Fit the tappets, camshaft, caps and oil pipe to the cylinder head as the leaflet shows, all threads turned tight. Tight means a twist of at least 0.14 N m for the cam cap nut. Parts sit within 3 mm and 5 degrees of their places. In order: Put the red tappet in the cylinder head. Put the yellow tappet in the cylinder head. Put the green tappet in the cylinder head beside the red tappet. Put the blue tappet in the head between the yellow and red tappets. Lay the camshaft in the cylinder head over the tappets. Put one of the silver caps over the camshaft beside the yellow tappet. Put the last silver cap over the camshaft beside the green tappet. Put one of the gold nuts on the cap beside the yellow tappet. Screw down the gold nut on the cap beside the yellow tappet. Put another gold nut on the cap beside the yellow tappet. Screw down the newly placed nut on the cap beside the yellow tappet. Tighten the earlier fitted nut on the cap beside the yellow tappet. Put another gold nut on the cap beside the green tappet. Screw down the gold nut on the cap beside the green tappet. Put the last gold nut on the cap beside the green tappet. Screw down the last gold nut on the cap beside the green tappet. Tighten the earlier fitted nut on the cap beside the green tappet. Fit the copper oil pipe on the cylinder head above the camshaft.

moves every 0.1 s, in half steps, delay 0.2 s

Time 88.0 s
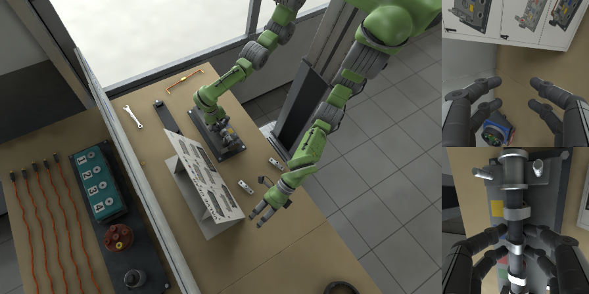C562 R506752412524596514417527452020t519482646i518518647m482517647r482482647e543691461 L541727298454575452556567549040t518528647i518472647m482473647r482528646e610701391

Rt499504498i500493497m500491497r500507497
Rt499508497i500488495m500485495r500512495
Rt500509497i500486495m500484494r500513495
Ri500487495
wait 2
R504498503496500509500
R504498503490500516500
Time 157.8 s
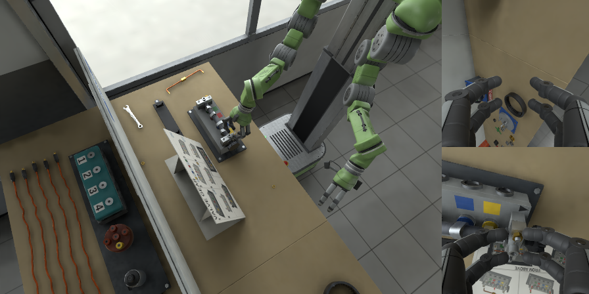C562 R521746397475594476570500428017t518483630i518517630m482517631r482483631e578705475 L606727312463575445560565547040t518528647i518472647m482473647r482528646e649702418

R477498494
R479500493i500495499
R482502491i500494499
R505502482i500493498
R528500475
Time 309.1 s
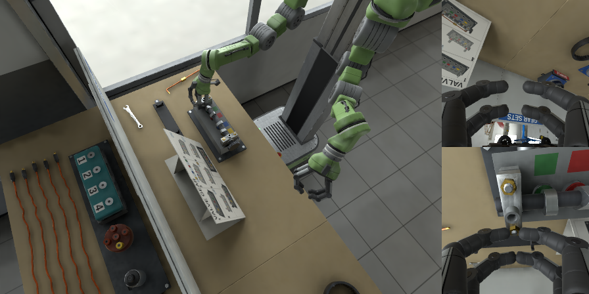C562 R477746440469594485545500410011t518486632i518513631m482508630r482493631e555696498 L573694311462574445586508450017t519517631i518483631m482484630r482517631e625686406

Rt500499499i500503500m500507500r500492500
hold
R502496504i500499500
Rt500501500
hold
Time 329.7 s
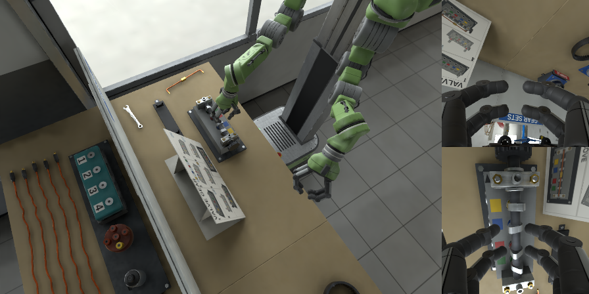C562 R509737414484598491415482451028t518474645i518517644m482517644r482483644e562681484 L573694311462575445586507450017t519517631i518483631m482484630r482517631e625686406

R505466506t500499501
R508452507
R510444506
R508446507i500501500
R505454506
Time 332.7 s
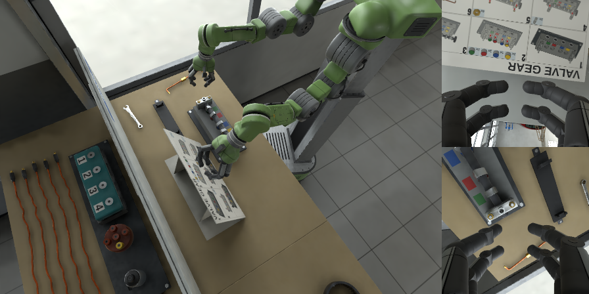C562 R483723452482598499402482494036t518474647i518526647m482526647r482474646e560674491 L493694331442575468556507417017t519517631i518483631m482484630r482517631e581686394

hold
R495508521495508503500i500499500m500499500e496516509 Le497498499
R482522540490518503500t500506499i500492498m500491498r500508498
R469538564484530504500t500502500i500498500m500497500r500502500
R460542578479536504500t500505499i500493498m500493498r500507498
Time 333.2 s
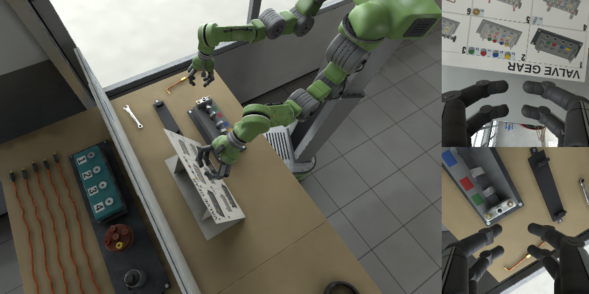C562 R482724454481598497402481498035t518474647i518525647m482526647r482474646e560675492 L493695331442575468556508417017t519517631i518483631m482484630r482517631e581686394

R457550588478540504500t500500501i500501501m500502501r500499501
R455552594475542504500
R455554594475544504500i500503501m500503501
R455554594474544502500
R454552592473542500500
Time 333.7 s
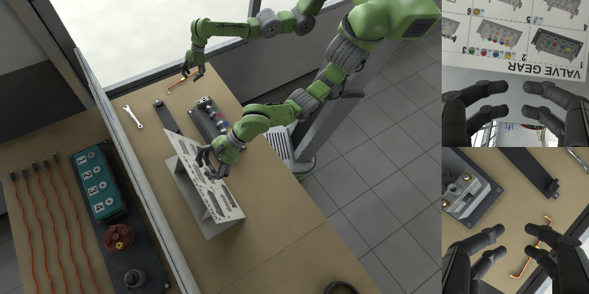C562 R470736474476596486408482534028t518477647i518522646m482522647r482478646e559683503 L493694331442575468556507417017t519517631i518483631m482484630r482517631e581686394

R454552592473542500500
R456552587475540499500
R460550578477536498500
R472542552484524499500
R484538526491512500500
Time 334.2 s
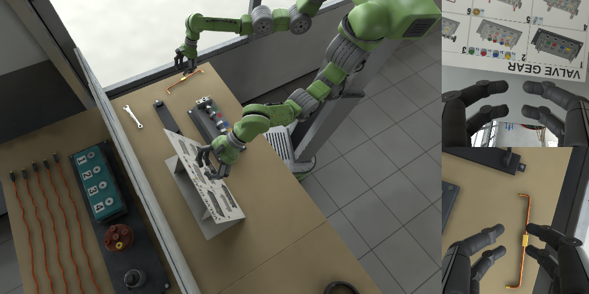C562 R458750497471592474427496568030t518477647i518523647m482523647r482478647e554688515 L493695331442575468556507417017t519517631i518483631m482484630r482517631e581686394

R494522505498504501500
R500506500
hold
hold
hold
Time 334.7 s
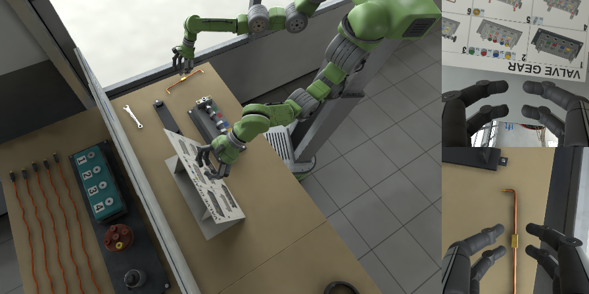C562 R454757501469591472433500574030t518477647i518523647m482523647r482478647e551690519 L493695331442575468556507417017t519517631i518483631m482484630r482517631e581686394

hold
R500522500500502500500
R498544496500504500500
R497558495500504500500
R495554494499504503500
R497546495
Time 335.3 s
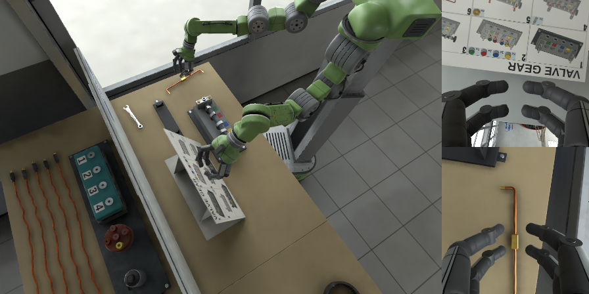C562 R454761501469591472434500575030t518477647i518523647m482523647r482478647e550691518 L493694331442575468556507417017t519517631i518483631m482484630r482517631e581686394

R500530496
R502512499
hold
Rr500499500
Re496508500
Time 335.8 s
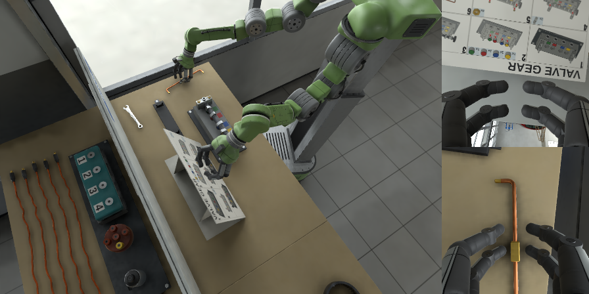C562 R453771500467590472435500576030t518477647i518523647m482523646r482478646e548694518 L493694331442575468556507417017t519517631i518483631m482484630r482517631e581686394

hold
Rm500501500
Rt500504499i500497500m500498500r500502500
Rt500506499i500495500m500496500r500504500
hold
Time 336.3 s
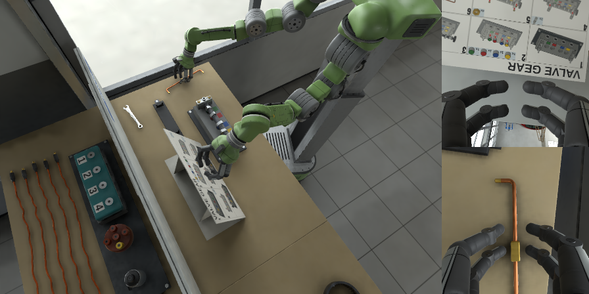C562 R453771500467590472435500576030t518477647i518523647m482523646r482478646e548694518 L493695331442575468556507417017t519517631i518483631m482484630r482517631e581686394

Rt500505500i500495500m500495500r500504500
Rt500504500i500495500m500496500r500504500
Rt500504500i500495500m500496500r500504500
Rt500504500i500495500m500496500r500504500
Rt500504500i500495500m500496500r500504500
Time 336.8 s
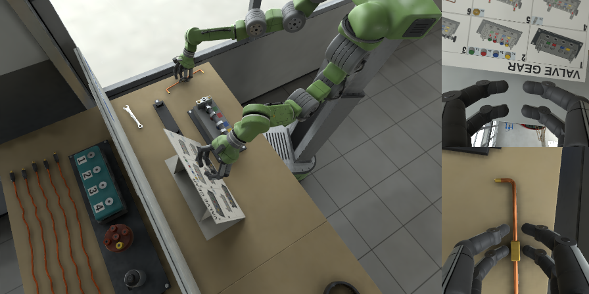C562 R453771500467590472435500576015t518486646i518516647m482518646r482483646e548694518 L493694331442575468556507417017t519517631i518483631m482484630r482517631e581686394

Rt500504500i500495500m500496500r500504500
Rt500504500i500495500m500496500r500504500
Rt500504500i500495500m500501500r500499500
Rt500504500i500495500m500501500r500499500
Rt501500500i500499499m500498499r500502499
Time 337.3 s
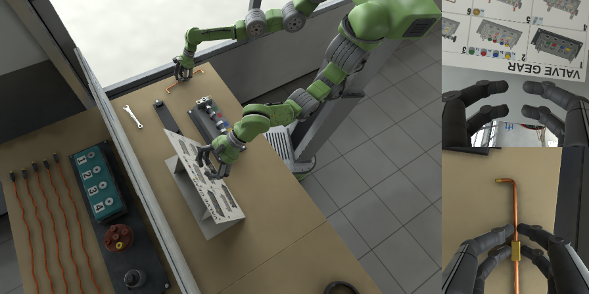C562 R453771500467590472435500576002t518492646i518509647m482514647r482486647e548694518 L493694331442575468556507417017t519517631i518483631m482484630r482517631e581686394

Rt500505497i500490495m500489496r500511496
Rt500514492i500479487m500477489r500523489
Rt500522487i500469479m500466481r500533481
Rt500516491i500476486m500473487r500526487
Rt500508495i500487493m500483493r500517493
Rt500500499i500497499m500493498r500507498
R501498502t500498500i500501500m500496499r500504499
R501486502
R502470499
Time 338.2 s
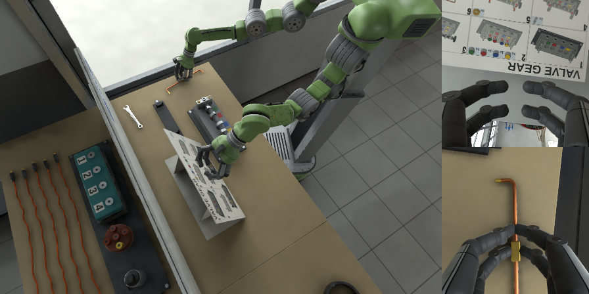C562 R453771500467590472435500576000t519493645i518505645m482512646r482488646e548694518 L493694331442575468556507417017t519517631i518483631m482484630r482517631e581686394

R509448491499494503500t500504498i500494497m500489496r500511496
R519432479497488508500t500514493i500480489m500476488r500524488
R531424463495476518500t500522487i500470480m500465479r500535479e551514495
R539422447494468523500t500515491i500478486m500473485r500528485e559522493
R545424438494462528500t500508496i500488494m500482492r500518492
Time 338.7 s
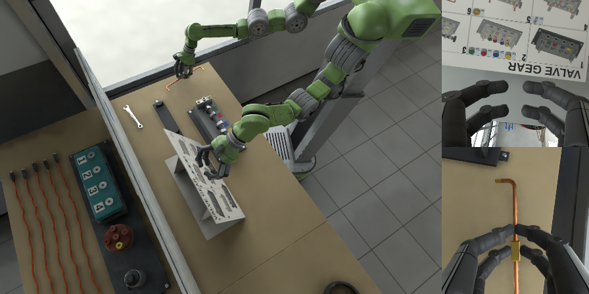C562 R454762498466589470432499573000t519493645i518505644m482512646r482487646e552693517 L493695331442575468556507417017t519517631i518483631m482484630r482517631e581686394

R548428434493460530500t500500499i500498499m500492497r500508497
R550434430493460535500t500497501i500503501m500496499r500504499
R549438429495460538500t500497500
R552444425494460541500
R555450421495462545500t500509496i500488494m500483492r500518492
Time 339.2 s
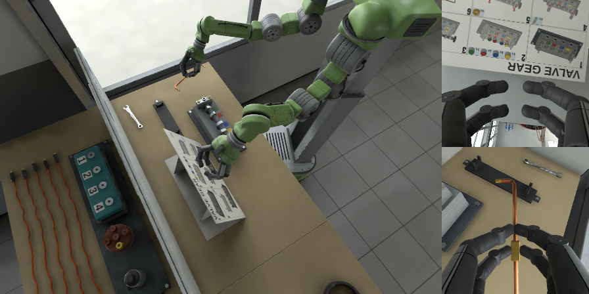C562 R465743482457578454415482549000t519492645i518505644m482513646r482487646e569699516 L493694331442575468556507417017t519517631i518483631m482484630r482517631e581686394

R557458421496464547500t500519490i500475485m500470483r500530483
R557466421497466548500t500522488i500471480m500465478r500535478
R555476421498468550500t500514492i500480487m500473485r500527485
R555482421499470552500t500507496i500489494m500482492r500518492
R555488421500472554500t500499500i500499500m500492497r500508497
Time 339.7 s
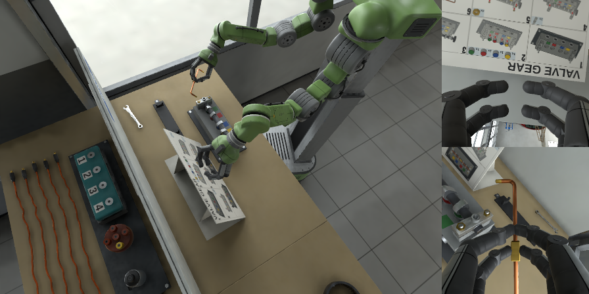C562 R479731461448557436417448522000t519494644i518504643m482512646r482488646e587706515 L493694331442575468556507417017t519517631i518483631m482484630r482517631e581686394

R556494423501476555500t500496501i500504502m500496499r500504499
R556500423501480555500
R555502421502482557500
R555508421502484557500t500509496i500488494m500483492r500518492
R553512422502486557500t500519490i500474484m500471483r500530483
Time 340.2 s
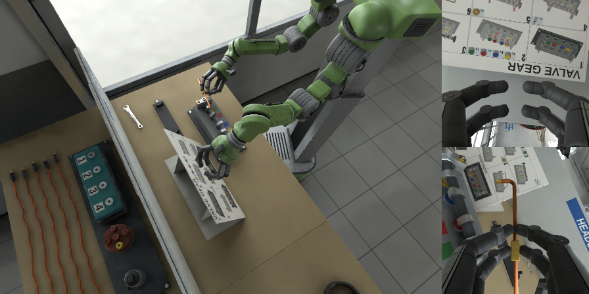C562 R492727440442531424447415506000t519491644i518507645m482513646r482486647e600715516 L493695331442575468556507417017t519517631i518483631m482484630r482517631e581686394

R549514429501490555500t500521488i500471480m500466479r500536478
R543516438503494550500t500514493i500480488m500474486r500528485
R530524461503498532500t500506497i500489495m500483493r500519492
R515528481502498517500t500499500i500499500m500493497r500509497
R507520496t500496501i500504502m500497499r500504499
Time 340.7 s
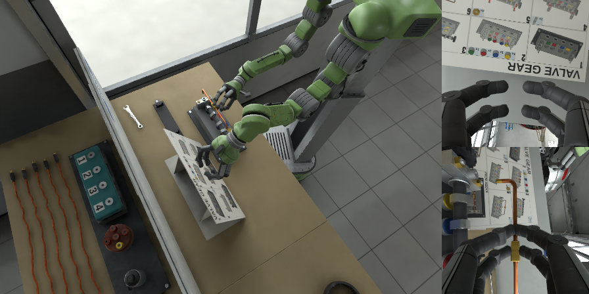C562 R506731419442502419496400500000t519494643i518504643m482511645r482488646e604726517 L493695331442575468556507417017t519517631i518483631m482484630r482517631e581686394

hold
Rr500505498
Rt500508497i500488494m500483493r500518492
R501500502t500518491i500475484m500471484r500530483
Rt500521488i500471480m500465479r500536478
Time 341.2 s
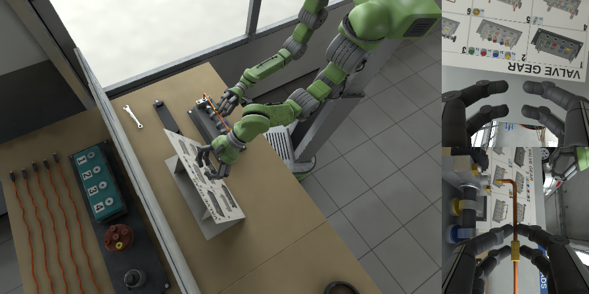C562 R507734418443500418500400500001t519490644i518508645m482513646r482486647e604727516 L493695331442575468556507417017t519517631i518483631m482484630r482517631e581686394

Rt500513493i500481489m500474487r500527486
Rt500506497i500491495m500484493r500518492
Rt500498501i500501501m500494498r500508498
Rt500496501i500504502m500497499r500504499
hold
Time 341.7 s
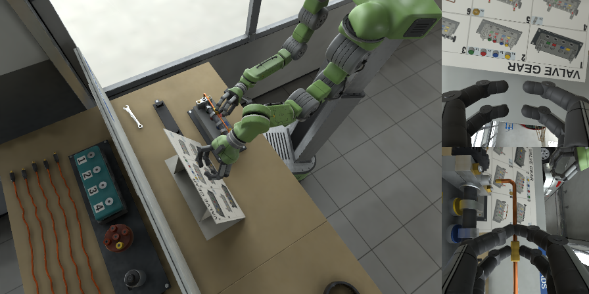C562 R507734418443500418500400500000t519494643i518504643m482511646r482487646e604727516 L493695331442575468556507417017t519517631i518483631m482484630r482517631e581686394

R504502503501502502500t500502499i500497498m500490496r500511495
R504508504t500513494i500482490m500477489r500525488
R504512504t500522488i500471480m500466479r500536478
R504512503t500517491i500476485m500469482r500532482
R501510502t500510495i500486492m500478489r500523489
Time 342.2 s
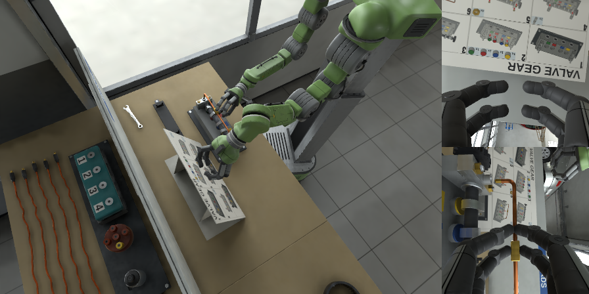C562 R507735418442500419500400500000t519493643i518505643m482512646r482487646e604728517 L493695331442575468556507417017t519517631i518483631m482484630r482517631e581686394

R503512501t500502499i500495498m500487495r500513495
R504516503t500496502i500505503m500496499r500503499
R503518501t500496501
hold
R503512501t500508496i500488494m500477491r500513494
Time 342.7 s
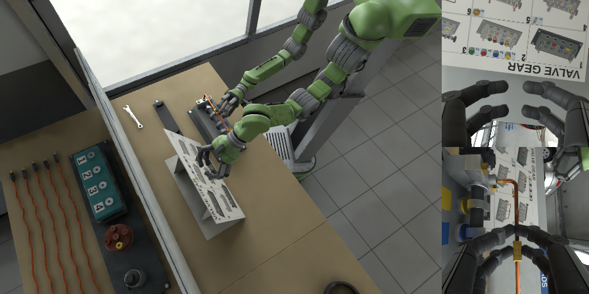C562 R507737418442499419501400500000t519492644i518505644m482516647r482490646e604729516 L493694331442575468556507417017t519517631i518483631m482484630r482517631e581686394

Rt500518490i500474484m500466482r500526485
Rt500522488i500470479m500461476r500531480
Rt500514493i500480488m500469484r500523487
Rt500506497i500490494m500478490r500514493
Rt500499500i500499500m500488496r500504498
